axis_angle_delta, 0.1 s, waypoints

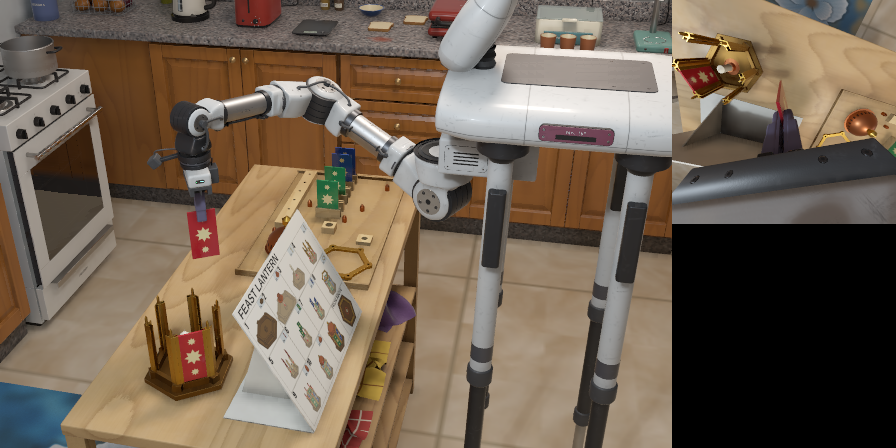R 740 191 299, -1 0 -100, 50 -86 0, 3. Base. Camera 53 1685 1181, 22 -84 -49, -97 -24 -2

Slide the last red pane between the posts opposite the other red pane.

position: 1.7 9.7 0.0; rotation: 0.15 -0.62 0.77 0.5; gripper: 0.0
base: 0.0 0.0 0.0
